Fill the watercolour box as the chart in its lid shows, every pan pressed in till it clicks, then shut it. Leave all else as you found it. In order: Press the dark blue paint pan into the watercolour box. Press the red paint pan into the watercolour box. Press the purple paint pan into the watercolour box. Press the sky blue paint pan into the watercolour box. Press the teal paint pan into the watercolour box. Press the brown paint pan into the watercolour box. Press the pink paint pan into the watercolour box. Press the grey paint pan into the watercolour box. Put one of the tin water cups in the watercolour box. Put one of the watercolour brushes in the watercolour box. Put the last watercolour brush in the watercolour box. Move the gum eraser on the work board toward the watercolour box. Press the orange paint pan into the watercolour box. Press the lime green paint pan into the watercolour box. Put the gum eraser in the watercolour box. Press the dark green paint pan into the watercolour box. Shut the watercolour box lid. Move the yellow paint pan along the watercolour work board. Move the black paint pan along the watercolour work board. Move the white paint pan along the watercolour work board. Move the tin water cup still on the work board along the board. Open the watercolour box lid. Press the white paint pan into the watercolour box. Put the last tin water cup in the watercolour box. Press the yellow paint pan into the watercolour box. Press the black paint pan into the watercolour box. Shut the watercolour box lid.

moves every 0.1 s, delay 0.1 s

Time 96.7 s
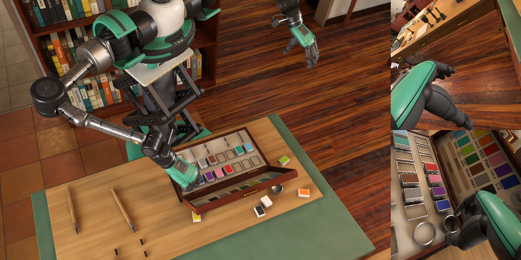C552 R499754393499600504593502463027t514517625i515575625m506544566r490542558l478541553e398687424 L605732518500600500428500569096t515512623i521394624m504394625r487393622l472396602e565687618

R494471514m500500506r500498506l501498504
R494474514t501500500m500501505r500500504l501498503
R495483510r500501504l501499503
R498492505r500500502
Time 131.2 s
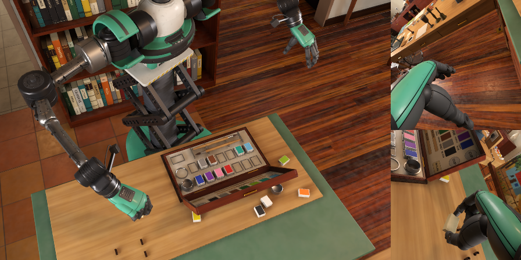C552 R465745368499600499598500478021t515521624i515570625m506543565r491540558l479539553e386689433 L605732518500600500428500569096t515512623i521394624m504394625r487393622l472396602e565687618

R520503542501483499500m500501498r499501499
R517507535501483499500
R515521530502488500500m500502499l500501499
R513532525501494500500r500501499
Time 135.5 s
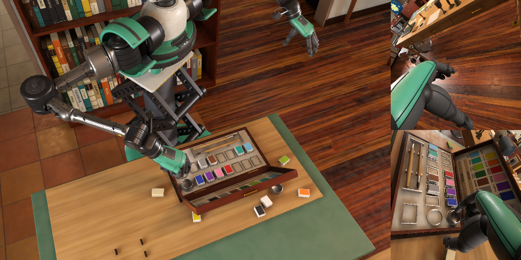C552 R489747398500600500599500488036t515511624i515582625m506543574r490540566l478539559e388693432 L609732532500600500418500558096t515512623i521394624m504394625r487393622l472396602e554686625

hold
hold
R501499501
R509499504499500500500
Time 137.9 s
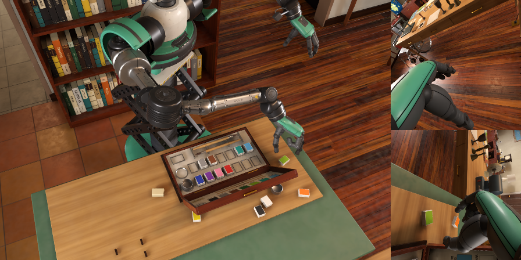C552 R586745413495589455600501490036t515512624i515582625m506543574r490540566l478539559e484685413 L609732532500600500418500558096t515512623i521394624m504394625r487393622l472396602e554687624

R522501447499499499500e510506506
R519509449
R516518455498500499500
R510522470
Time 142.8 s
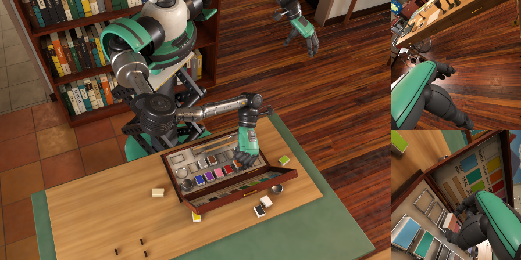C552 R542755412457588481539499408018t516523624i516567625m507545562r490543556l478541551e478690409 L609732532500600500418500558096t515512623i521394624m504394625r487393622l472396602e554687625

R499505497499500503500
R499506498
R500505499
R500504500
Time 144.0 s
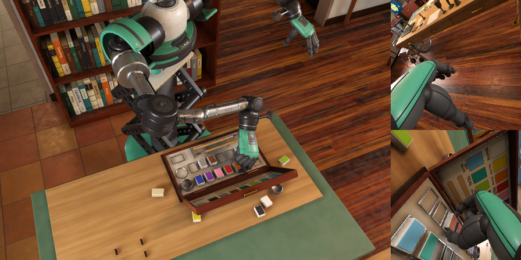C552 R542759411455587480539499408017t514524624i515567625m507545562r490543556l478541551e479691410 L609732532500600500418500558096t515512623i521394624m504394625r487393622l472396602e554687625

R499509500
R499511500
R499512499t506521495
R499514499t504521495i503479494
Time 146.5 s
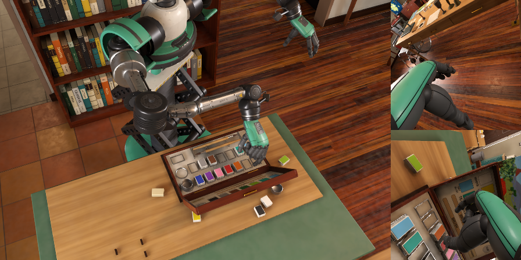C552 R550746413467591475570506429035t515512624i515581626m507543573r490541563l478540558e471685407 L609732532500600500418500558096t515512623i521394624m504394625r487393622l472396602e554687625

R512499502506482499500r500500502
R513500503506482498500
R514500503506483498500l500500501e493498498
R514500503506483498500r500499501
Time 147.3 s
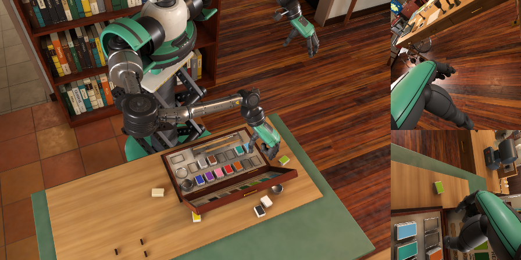C552 R562746415483596478596511475035t515512624i515581626m507543574r490540566l479539560e466686405 L609732532500600500418500558096t515512623i521394624m504394625r487393622l472396602e554686625

R515499503506482498500
R514500503506482498500
R514500503506482499500
R513500502506482499500
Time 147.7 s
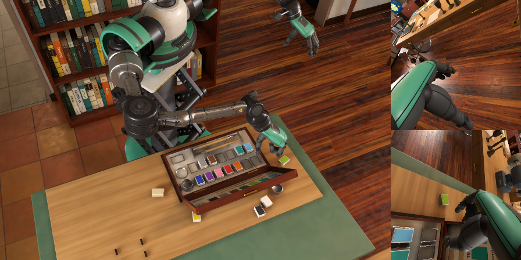C552 R569746417490598482599510502035t515512624i515581626m507543574r490540566l479539560e467688405 L609732532500600500418500558096t515512623i521394624m504394625r487393622l472396602e554686625

R512500502506482498500
R511501502506482498500
R510501501506482499500e508506503
R509501501506482499500e510506504
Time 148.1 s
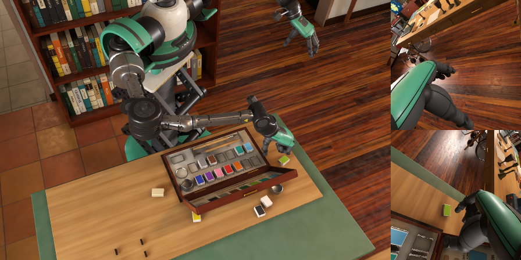C552 R574746418496599489595507529035t515512624i515581626m507543574r490540566l479539560e471691406 L609732532500600500418500558096t515512623i521394624m504394625r487393622l472396602e554687625

R508501501505482498500
R508502501505483498500
R512507502505484499500
R517512503505486500500
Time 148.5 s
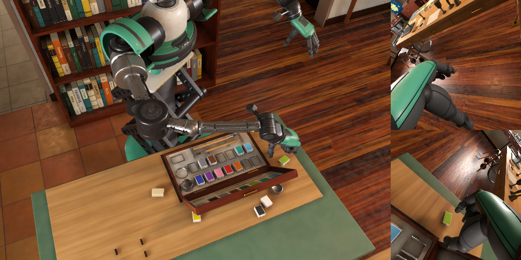C552 R578747418500600496585502552035t515512624i515581626m507543574r490540566l479539560e477695409 L609732532500600500418500558096t515512623i521394624m504394625r487393622l472396602e554687625

R515518504503490500500
R510519503501494500500
R504513501500497500500
hold
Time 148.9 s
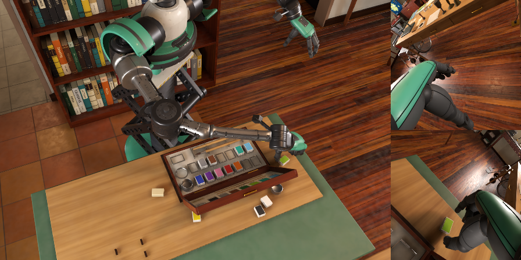C552 R584754420500600500578500563035t515512624i515581626m507543574r490540566l479539560e485700414 L609732532500600500418500558096t515512623i521394624m504394625r487393622l472396602e554687625

hold
hold
R500505498t500503500i500497500
R501509497t500505500i500495500
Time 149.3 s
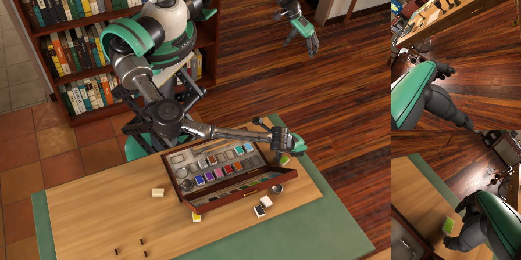C552 R583755420500600500577500563035t515512624i515581626m507543574r490540566l479539560e485700414 L609732532500600500418500558096t515512623i521394624m504394625r487393622l472396602e554687625

R502512498
R501512499t500504500i500495500
R500510500t500504500i500494500
R500506500t500504500i500494500
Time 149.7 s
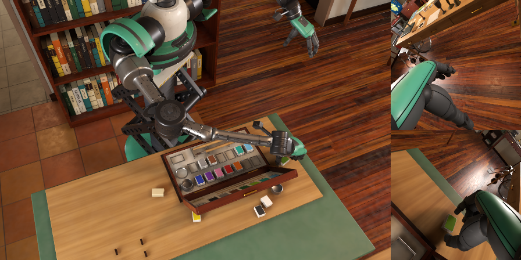C552 R584760419500600500577500563027t515517624i515576626m507543574r490540566l479539560e486703415 L609732532500600500418500558096t515512623i521394624m504394625r487393622l472396602e554687625

R500502500t500504500i500494500
R500501500t500504500i500493500
Rt500504500i500493500
R500498500t500504500i500493500
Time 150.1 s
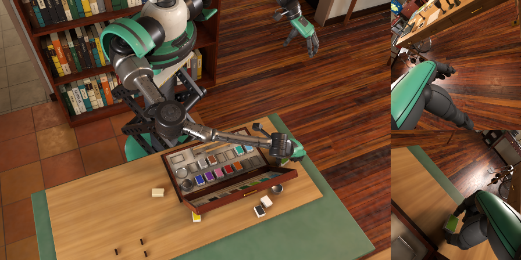C552 R584761419500600500577500563020t515521624i515569626m507543574r490540566l479539560e486703416 L609732532500600500418500558096t515512623i521394624m504394625r487393622l472396602e554687625

R500490500500501500500i501495499
R498479500500502500500t501509498i502491497m500500498r500501498l500501498e495488494
R491468501500504500500t501515496i502486495m500500497r500500497l501500497e484482487
R484463502500508500500t501516496e474480483
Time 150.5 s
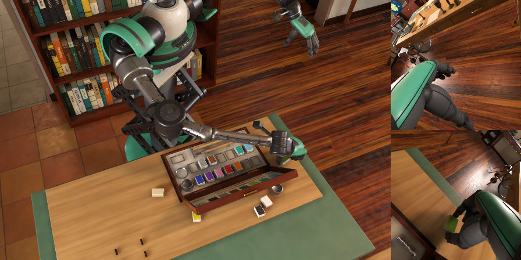C552 R584755419500600500579500562018t515522625i515566626m507543573r490540565l478539559e483699413 L609732532500600500418500558096t515512623i521394624m504394625r487393622l472396602e554687625

R484474502500513500500t501516497i502485496m500500497r500500497l501501497
R488488501500517500500m500500497r500500497l501501497
R489498501500519501500m500500497
R489498501500519500500m500500497r500500497l500500498
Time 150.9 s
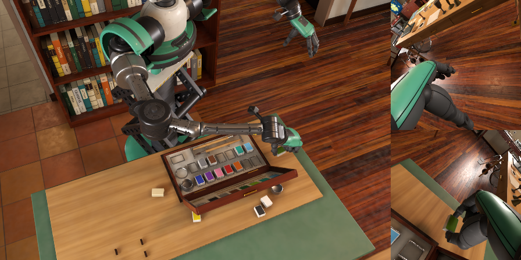C552 R577746420500600499589500545017t515523624i515566626m507544569r491540561l479540555e473694407 L609732532500600500418500558096t515512623i521394624m504394625r487393622l472396602e554686625

R488498501500519500500
R486499502501519500500m500500497r499501497l500500498
R484498502501519500500
R483499502500518500500m500500497l500501498e481490495
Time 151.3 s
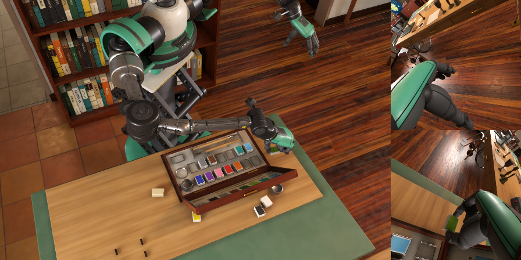C552 R572746420500600500598500519017t515523624i515566626m507544566r490541558l479540553e464691405 L609732532500600500418500558096t515512623i521394624m504394625r487393622l472396602e554686625

R482500502500518500500
R482499502500519500500m500501498r500501499
R482499502500519501500
R482500502500519501500
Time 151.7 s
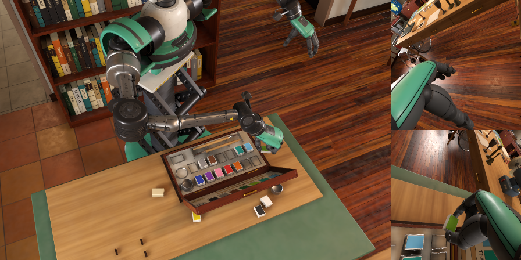C552 R564746421500600500600500492018t515523624i515566626m507544564r490541557l478541552e457688403 L609732532500600500418500558096t515512623i521394624m504394625r487393622l472396602e554686625

R482500502500519500500r500501499l500501499
R482499503500519500500
R482499503500519500500
R482500502500519500500e493497499
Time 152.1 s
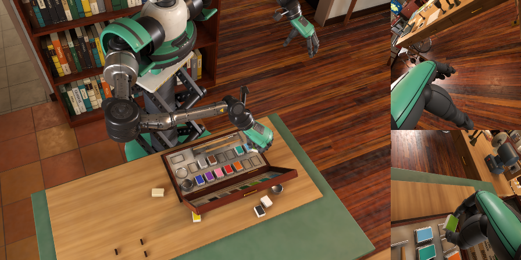C552 R557746422500600500594500465018t515523624i515566626m507545563r490542556l478542551e452689403 L609732532500600500418500558096t515512623i521394624m504394625r487393622l472396602e554686625

R482500502500519500500
R482499502500519501500
R483499502500519501500
R484501502500518501500
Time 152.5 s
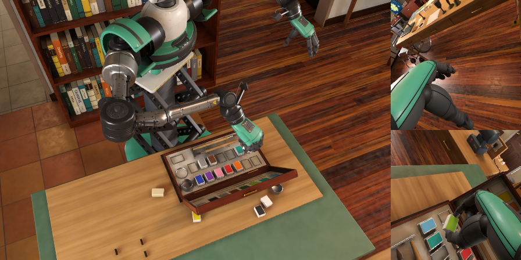C552 R549746423500600501580500440018t515523624i515566626m507545563r490542556l478542551e451688402 L609732532500600500418500558096t515512623i521394624m504394625r487393622l472396602e554687625

R486501502500518501500
R489501502500519500500
R491501502500519500500
R490503501500518501500e510499501
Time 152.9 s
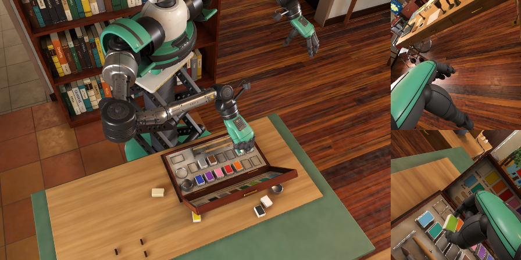C552 R544746423501600501561500421018t515523624i515566626m507545563r490542556l478542551e453689402 L609732532500600500418500558096t515512623i521394624m504394625r487393622l472396602e554687625

R485508502500516501500e506499501
R480514503500514501500
R483519502500509500500
R490521501500505500500
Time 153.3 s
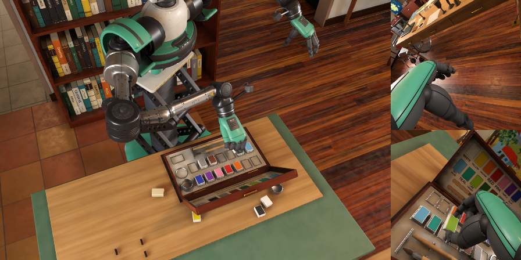C552 R537750424500600501542501409018t515523624i515566626m507545563r490542556l478542551e453690403 L609732532500600500418500558096t515512623i521394624m504394625r487393622l472396602e554687625

R496514500500503500500
hold
hold
hold
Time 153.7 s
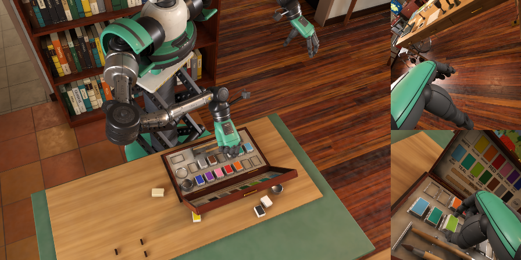C552 R536755424500600501539501408018t515523624i515566626m507545563r490542556l478542551e453692403 L609732532500600500418500558096t515512623i521394624m504394625r487393622l472396602e554687625

hold
hold
R501501499 L500500500
R502503499500499500500
R501505500
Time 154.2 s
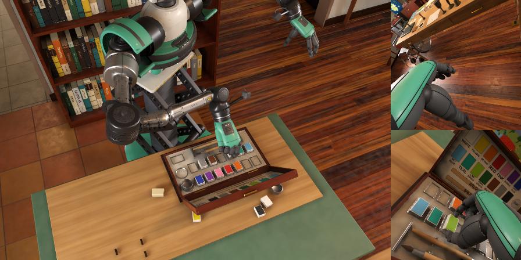C552 R536756424500600501539501408018t515523624i515566626m507545563r490542556l478542551e453692403 L609732532500600500418500558096t515512623i521394624m504394625r487393622l472396602e554687625

R500505500
R500504500
R500503500
R500502500
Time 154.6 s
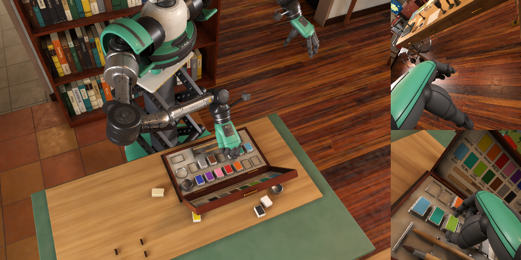C552 R536758424500600501540501408018t515523624i515566626m507545563r490542556l478542551e454693403 L609732532500600500418500558096t515512623i521394624m504394625r487393622l472396602e554687625

hold
Rt502515496r500501500
hold
Rt502518496i502483495
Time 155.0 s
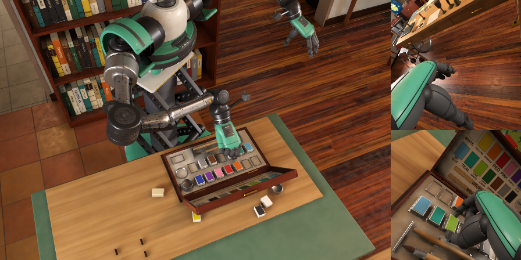C552 R536758424500600501540501408018t515523624i515566626m507545563r490543556l478542551e454693403 L609732532500600500418500558096t515512623i521394624m504394625r487393622l472396602e554687625

R500500500t503522494i503479493
R500502500
R500504500i504478493
R500506500
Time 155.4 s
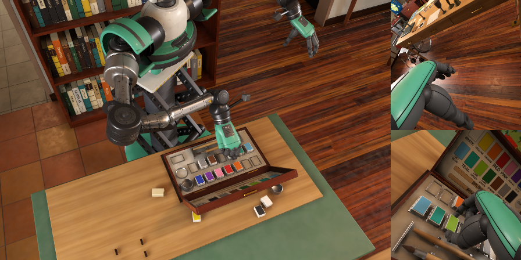C552 R536758424500600501540501408017t516523624i515566625m507545563r490543556l478542551e454693403 L609732532500600500418500558096t515512623i521394624m504394625r487393622l472396602e554687625

R500508500
R500510500
R500512500501500501500
R500514500
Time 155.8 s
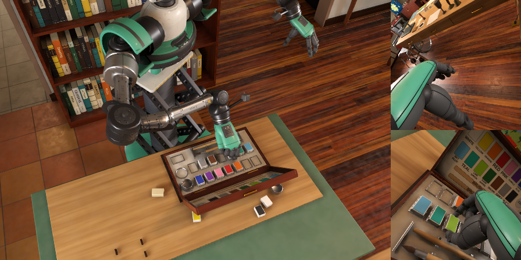C552 R536759424501600501539500408017t515523624i516565625m507545563r490543556l478542551e454694403 L608732532500600500418500558096t515512623i521394624m504394625r487393622l472396602e554687624

R501501499500500500500t502522494
R500500500500500501500
hold
hold
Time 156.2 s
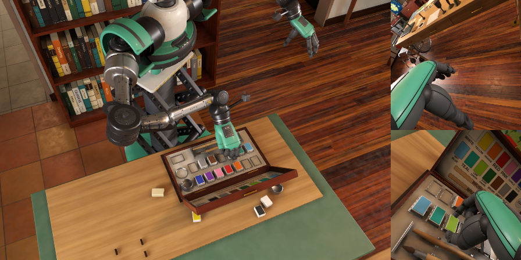C552 R536759424500600501539501408018t515522624i516565625m507545563r490543556l478542551e454694403 L609732531500600500418500558096t515512623i521394624m504394625r487393622l472396602e554687624

hold
hold
R500501501t501516496i502485495
R500499500t500505499i500495499
R501499499t500499500i500501500
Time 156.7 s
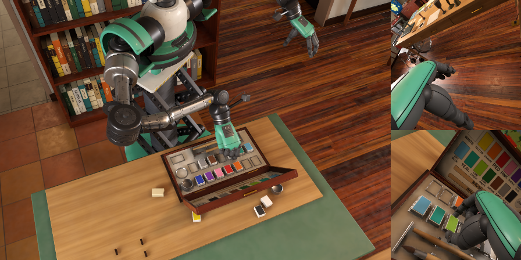C552 R536758424500600501539501408018t515522624i516566626m507545563r490543556l478542551e454694403 L609732532500600500418500558096t515512623i521394624m504394625r487393622l472396602e554687625

R501497498t500498500i500501500
R501492499501500500500t500499500i500502500
R500486499t500499500i500503500
R500477500500499500500t500495500i500508500m500499502r500499502l500499501
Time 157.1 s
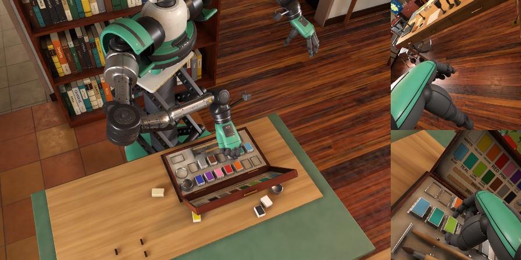C552 R536755423500600502539501408022t515519624i515568626m507545563r490543556l478542551e453693403 L609732532500600500418500558096t515512623i521394624m504394625r487393622l472396602e554687625

R500471500500498501500i500510500m500499506r500497503l500498504
R500477500500497501500t500497500r500498506l501497504
R500489500499496500500m499500506r500500504l501499505
R500497500499497500500t500501500m499500506r500500503
